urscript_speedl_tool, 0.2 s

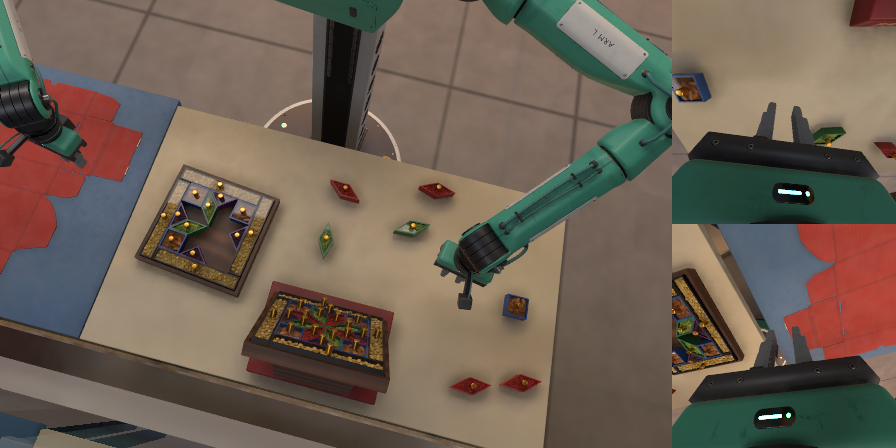R -514 987 487, 0 100 0, -91 0 42, 24. L 312 1052 258, 0 100 0, -91 0 42, 24. Base. Camera 1139, 5 94 33, 100 -5 0

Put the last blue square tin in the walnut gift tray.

speedl(in_tool([0.000, 0.000, 0.000, 0.00, 0.00, 0.00]), a=5) # right
rq_move(200) # right
speedl(in_tool([-0.028, -0.232, -0.002, 0.00, 0.00, 0.00]), a=5) # left
rq_move(200) # left
set_base([0.000, 0.000, 0.00])
